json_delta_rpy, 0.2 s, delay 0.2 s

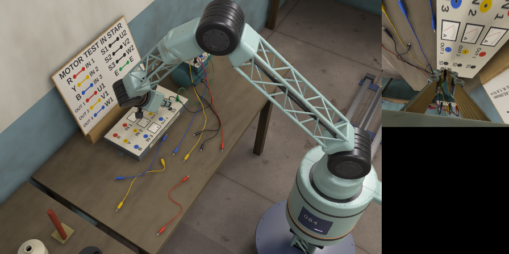R 76 -750 909, -64 0 -77, 0 -100 0, 10. Base. Camera 1029 17 2281, -51 -35 -78, -55 83 -1

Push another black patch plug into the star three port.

{"arm": {"position": {"x": -0.3, "y": 0.2, "z": -0.4}, "grip": 0.00}}
